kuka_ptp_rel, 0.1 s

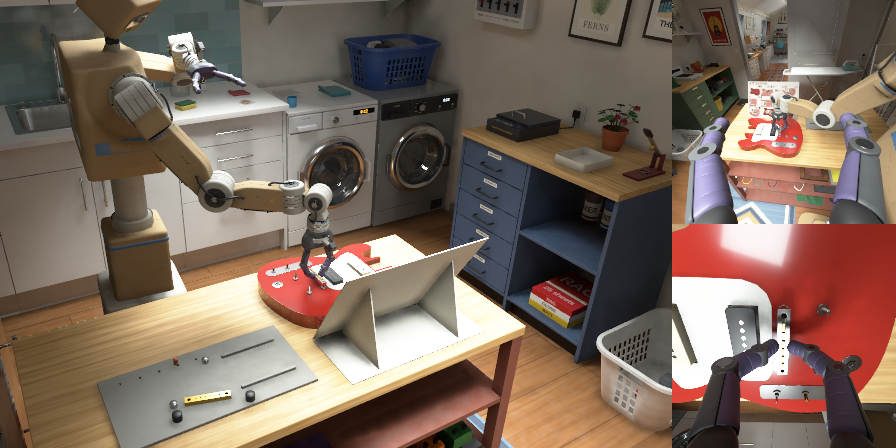R joints 30 13 20 62 14 -94 138, 424 -480 70, 0 1 -100, -100 -7 0, 8, tips 0 -14 145, 0 11 145. L joints 68 26 -47 139 -54 -21 -164, 295 -60 514, 21 -95 -21, -98 -21 0, 126, tips 0 75 146, 0 -74 147. Torso joints 675. Base. Camera -193 -1805 979, 40 79 -46, 90 -44 3

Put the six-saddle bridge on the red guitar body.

R: PTP_REL {A1 0.23, A2 -0.04, A3 0.17, A4 -1.03, A5 -0.08, A6 0.86, A7 -0.06}
R: GRIP(0.0)
